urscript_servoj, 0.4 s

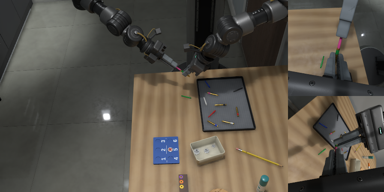R joints 84 45 -98 108 -27 9 -6, 535 -87 148, 14 81 -57, 27 52 81, 3. L joints 93 15 -103 86 -46 19 -112, 545 -33 121, -10 -56 -82, -98 17 0, 6. Torso joints 690. Camera 1509 87 1106, -62 -21 -75, -20 97 -10
servoj([1.4624, 0.7808, -1.7106, 1.8891, -0.4702, 0.1578, -0.1114]) # right
rq_move(247) # right
servoj([1.6154, 0.2538, -1.8009, 1.4970, -0.7974, 0.3284, -1.9592]) # left
rq_move(241) # left
set_torso([0.690])

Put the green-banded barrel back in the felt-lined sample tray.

servoj([1.5368, 0.7729, -1.8253, 1.8938, -0.3862, 0.1703, -0.9856]) # right
rq_move(254) # right
servoj([1.6204, 0.2549, -1.7983, 1.4994, -0.8001, 0.3321, -1.9565]) # left
rq_move(254) # left
set_torso([0.687])
